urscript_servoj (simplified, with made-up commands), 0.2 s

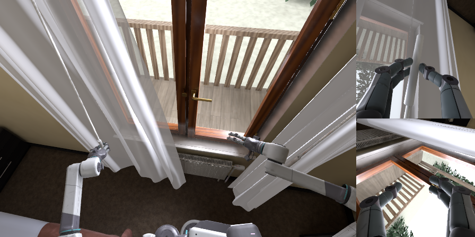R joints 139 45 -120 125 90 -23 7, 548 3 1288, 46 69 -55, -10 66 75, 56, tips 0 -37 145, 12 36 147, -12 36 146. L joints 76 121 -71 100 -86 41 96, 418 735 1209, 72 32 -62, -41 91 0, 10, tips 0 14 144, 12 -13 146, -12 -13 147. Torso joints 319. Camera 37 187 2210, 54 12 -83, 18 -98 -3
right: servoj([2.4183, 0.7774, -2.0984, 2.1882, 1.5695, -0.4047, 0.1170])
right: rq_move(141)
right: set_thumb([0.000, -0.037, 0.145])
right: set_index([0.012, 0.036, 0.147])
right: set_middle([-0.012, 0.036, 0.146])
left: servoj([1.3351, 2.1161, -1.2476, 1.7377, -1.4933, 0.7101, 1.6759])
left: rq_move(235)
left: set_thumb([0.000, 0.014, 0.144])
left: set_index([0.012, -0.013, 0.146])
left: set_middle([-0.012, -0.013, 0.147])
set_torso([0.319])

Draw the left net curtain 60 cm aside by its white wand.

right: servoj([2.3772, 0.6497, -2.0961, 2.0801, 1.3375, -0.4001, 0.5064])
right: rq_move(140)
right: set_thumb([0.000, -0.038, 0.145])
right: set_middle([-0.012, 0.037, 0.146])
left: servoj([1.3859, 2.0650, -1.3189, 1.5543, -1.3666, 0.7120, 1.4595])
left: rq_move(255)
left: set_thumb([0.000, -0.008, 0.134])
left: set_index([0.012, 0.006, 0.139])
left: set_middle([-0.012, 0.007, 0.138])
